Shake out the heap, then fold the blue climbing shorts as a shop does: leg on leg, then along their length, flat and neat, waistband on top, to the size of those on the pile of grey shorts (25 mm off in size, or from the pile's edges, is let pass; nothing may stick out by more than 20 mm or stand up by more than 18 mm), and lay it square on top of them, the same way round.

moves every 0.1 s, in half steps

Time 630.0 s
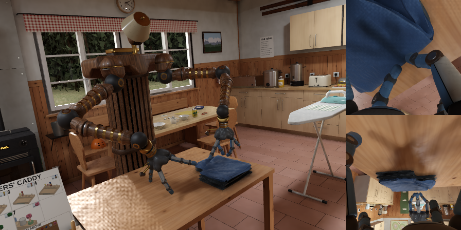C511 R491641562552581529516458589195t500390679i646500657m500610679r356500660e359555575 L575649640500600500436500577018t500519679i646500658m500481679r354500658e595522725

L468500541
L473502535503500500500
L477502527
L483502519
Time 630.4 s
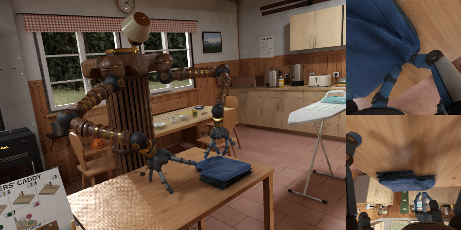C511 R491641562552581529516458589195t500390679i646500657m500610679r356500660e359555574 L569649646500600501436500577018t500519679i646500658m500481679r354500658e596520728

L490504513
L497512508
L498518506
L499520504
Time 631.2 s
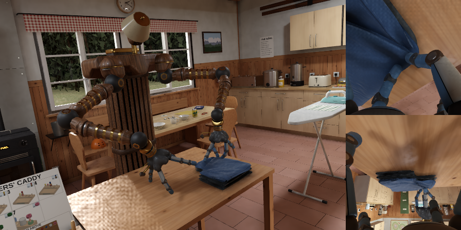C511 R491641562552581529516458589195t500390679i646500657m500610679r356500660e359555574 L568655647500600501436500577017t500519679i646500658m500482678r354500658e596524727

L500506503
L500504503m500498501
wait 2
L499492504m500497502
L499478504
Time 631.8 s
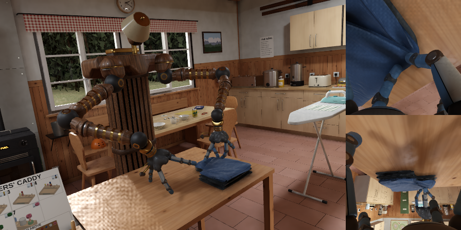C511 R491641562552581529516458589195t500390679i646500657m500610679r356500660e359555574 L568655647500600501436500577017t500519679i646500658m500482678r354500658e596524727

L500466503m500497502
L499460502m500499501e502474504
L500472503m500500499
L499490504m500501499
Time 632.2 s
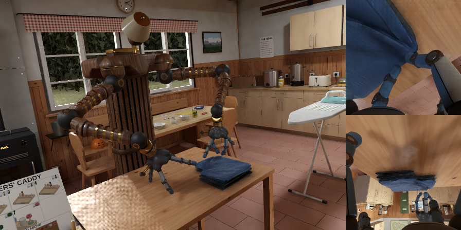C511 R491641562552581529516458589195t500390679i646500657m500610679r356500660e359555574 L568648647500600501436500577019t500519679i646500658m500480680r354500658e596519729

hold
L500500503
hold
hold
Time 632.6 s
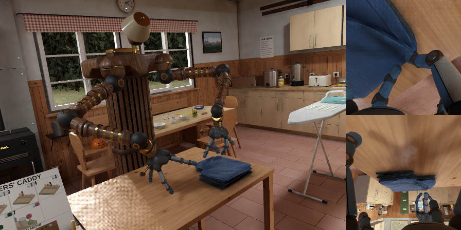C511 R491641562552581529516458589195t500390679i646500657m500610679r356500660e359555574 L568648647500600501436500577018t500519679i646500658m500481679r354500658e596519729

R496494505499502502500 L500490503t500505500m500495500
R492490507 L502482507t500511500m500489500
R492488507499502504500 L504478508t500516500m500484500
R494490508499502504500 L502478507t500518500m500481500
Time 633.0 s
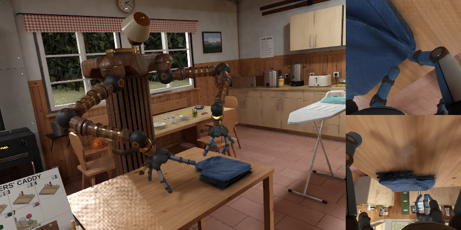C511 R489640562551582528518459589195t500390679i646500657m500610679r356500660e358553574 L569645648500600501436500577036t500529679i646500658m500473679r354500658e596517730

R494490508499502504500 L504478505t500518500m500481500
R492490507499502504500 L502480507t500518500m500480500
R492488507499502504500 L501480508497500500500t500518500m500481500e501486506
R491488508499502504500 L503480510t500518500m500480500
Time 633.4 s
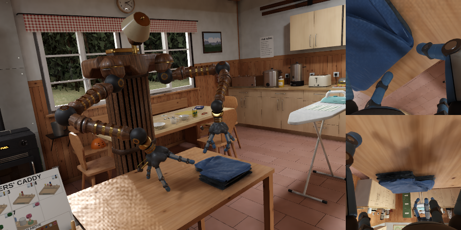C511 R488638563548584526521460589195t500390679i646500657m500610679r356500660e357550574 L569641649500600500436500577081t500551679i646500658m500450679r354500658e597514732

R491490508499502504500 L506482509t500518500m500481500
R492490507498502503500 L503484510t500518500m500481500
R492490507498502503500 L504482508t500518500m500481500
R490490507499502504500 L504482508t500518500m500481500
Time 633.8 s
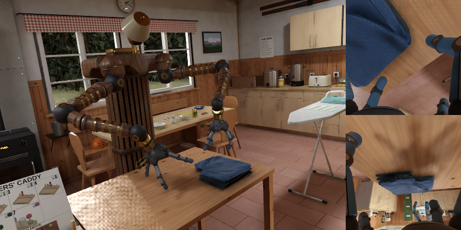C511 R486636564546585524524462589195t500390679i646500657m500610679r356500660e356547573 L570637650500600500436501577126t500574679i646500658m500428679r354500658e597511735

R490490507499502504500 L503486510t500518500m500481500
R491490508499502504500 L504488511t500519500m500481500
R491490508499502504500 L504488511t500517500m500481500
R491490508499502504500 L504488511t500518500m500481500
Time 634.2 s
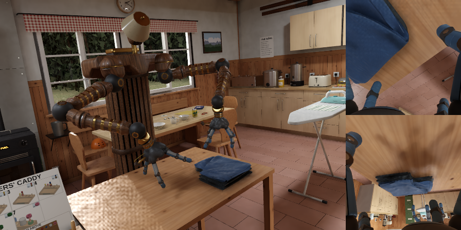C511 R484634565544587523526463589195t500390679i646500657m500610679r356500660e355544573 L571634652500600499436501577173t500597679i646500658m500404679r354500658e598509737

R491490508498504506500 L503488512500502500500m500486500
R491490508498504506500e507478490 L503488512t500506500
R491490508498504506500 L503488512500502500500t500503500m500498500e499488504
R490490510498504506500 L504488511
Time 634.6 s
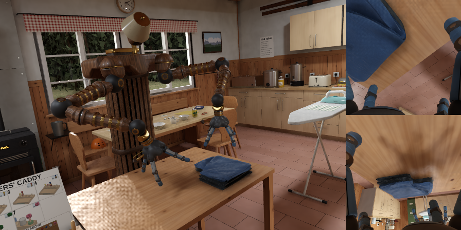C511 R482633567541589521531465589195t500390679i646500657m500610679r356500660e355539572 L572632654500600499437501578195t500609679i646500658m500390679r354500658e598506740

R490488510 L504486511500502500500
R491490508499502504500 L505488514
R491490508498504506500 L503488515500502500500
R490490510498504506500 L503488515
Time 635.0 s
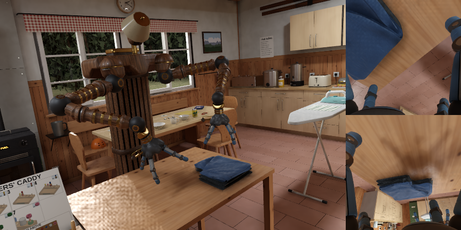C511 R479631568538591519534468588195t500390679i646500657m500610679r356500660e354535572 L573629656500600500438501579195t500610679i646500658m500391679r354500658e598504742

R488490509498504506500 L505488514500502500500
R488490509498504506500 L505490514
R490490510498502506500 L502490514500502500500
R490490510499502504500 L502488517
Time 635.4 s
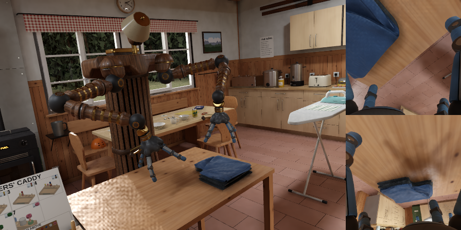C511 R477629569534593516538470588195t500390679i646500657m500610679r356500660e354532571 L574627659500600500439501580195t500610679i646500658m500391679r354500658e598502745

R490490510499504504500 L503488515500502500500
R488490509498504506500 L505490516
R488490509498504506500 L504490518500502500500
R489490511498504506500 L504490518
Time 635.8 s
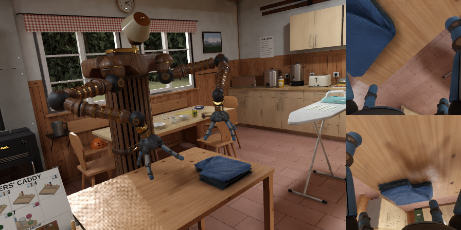C511 R474628571531594514542473587195t500390679i646500657m500610679r356500660e353529571 L575625662500600500441501580195t500610679i646500658m500391679r354500658e598500749

R489490511 L502490517500502500500e500492510
R488492509499502504500 L504490518e498490509
R488492509498504506500e509480494 L504490518500502500500e499492512
R489490511498504506500 L504490518e499492512
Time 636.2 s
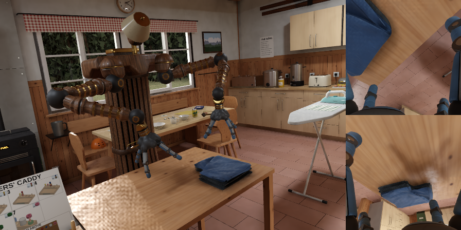C511 R472626572528595512545476586195t500390679i646500657m500610679r356500660e353525571 L575623665500600500442501581195t500610679i646500658m500391679r354500658e598498752

R487490510498504506500 L504490518500502500500
R487492510498504506500 L503492520500504500500
R487490510 L503490520
R487490510499502504500 L504490518
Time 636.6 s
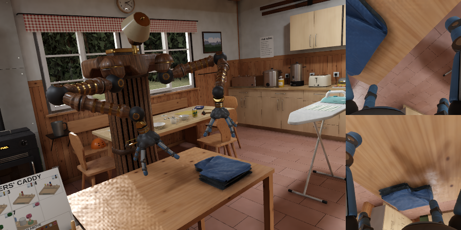C511 R469624574525596510549479585195t500390679i646500657m500610679r356500660e353522571 L576621669501600499443501582195t500610679i646500658m500391679r354500658e597495756

R487490510498504506500 L504492521500502500500
R487492510498504506500 L504492521
R487492510498504506500 L504492521
R487492510498504506500 L504492521500502500500
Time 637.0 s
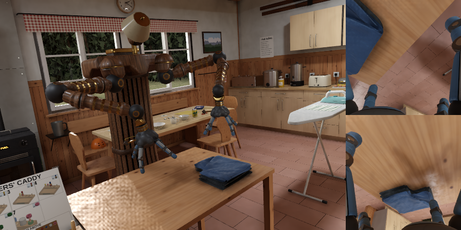C511 R466623576521597508552482583195t500390679i646500657m500610679r356500660e353519571 L577619673501600499444501583195t500610679i646500658m500391679r354500658e597494760

R487490510498502506500 L504492521
R487490510498502506500 L501492521500502500500
R487492510499504504500 L503492522
R486492512499504504500 L503494522500502500500e497492513
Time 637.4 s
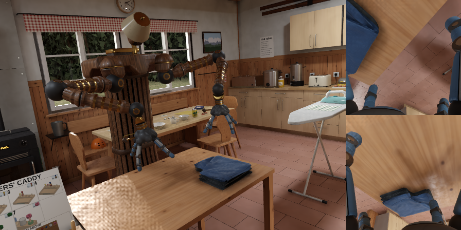C511 R463621577517598506555485582195t500390679i646500657m500610679r356500660e353516571 L578618677501600499446501584195t500610679i646500658m500391679r354500658e596492765

R484492511498504506500 L503494522e497492513
R486492509498504506500 L505494524502502501500e498494516
R486490512498504506500 L505494524e498496516
R486490512498502506500 L502494524500502500500e497494518
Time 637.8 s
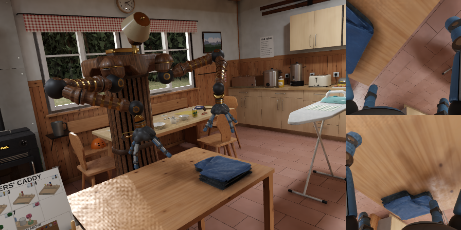C511 R460619579513599504558489581195t500390679i646500657m500610679r356500660e353513571 L579617682500600500447500585195t500610679i646500658m500391679r354500658e595490769

R486492512499502504500 L503494525e497496520
R484492511499504504500 L503494525500502500500e497498520
R484492511498504506500 L502494524e499506524
R484492511498504506500 L503496525500502500500e500514530
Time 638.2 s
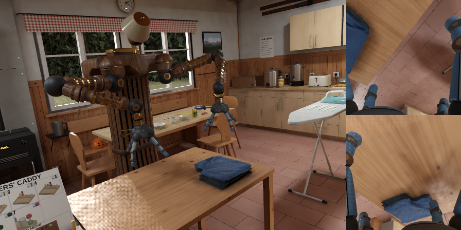C511 R456618581509600503560492579195t500390679i646500657m500610679r356500660e352510572 L580615687500600500448500586195t500610679i646500658m500391679r354500658e594489774

R484492511498504506500 L505498526500502500500e500520533
R483492512498502506500 L505498526500502500500e498520532
R485492513499502504500 L503496525500502500500
R484492511499504504500 L502496527500502500500
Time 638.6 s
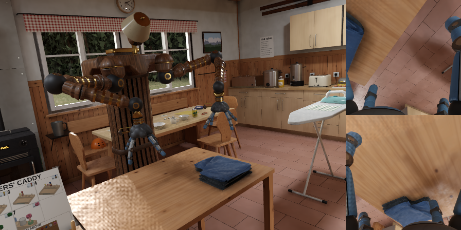C511 R453617583506600502563495578195t500390679i646500657m500610679r356500660e352507572 L581615692500600500450500586195t500610679i646500658m500391679r354500658e594492782

R483492509498504506500 L502496527500502500500
R483492512498504506500 L504498528500502500500
R485492513498504506500 L504498528500502500500
R484492511e507486500 L503500525500502500500
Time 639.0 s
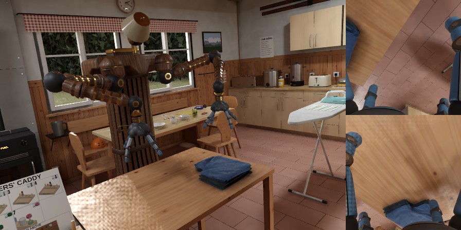C511 R449615585501600500565499576195t500390679i646500657m500610679r356500660e352505572 L582615698500600499451501587195t500610679i646500658m500391679r354500658e592491788

R490496507500502503500 L502500517
R495498504 L500498507
hold
hold
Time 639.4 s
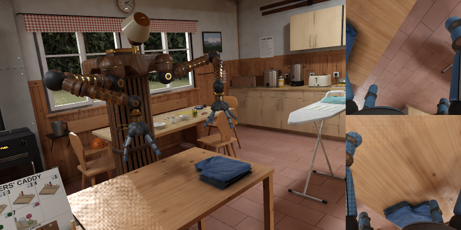C511 R448615586500600500566500575195t500390679i646500657m500610679r356500660e352503573 L582615700500600499452501587195t500610679i646500658m500391679r354500658e591491790

hold
hold
hold
hold
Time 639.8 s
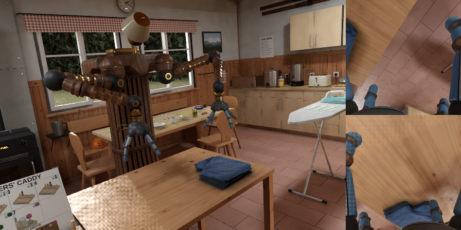C511 R448615586500600500566500575195t500390679i646500657m500610679r356500660e352503573 L582615700500600499452500587195t500610679i646500658m500391679r354500658e591491790

hold
hold
hold
hold
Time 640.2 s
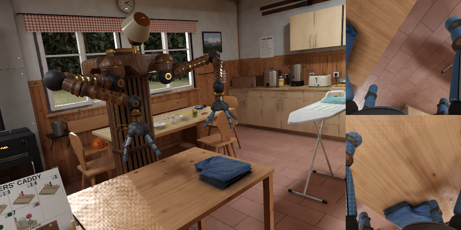C511 R448615586500600500566500575195t500390679i646500657m500610679r356500660e352503573 L582615700500600499452500587195t500610679i646500658m500391679r354500658e591491790

done
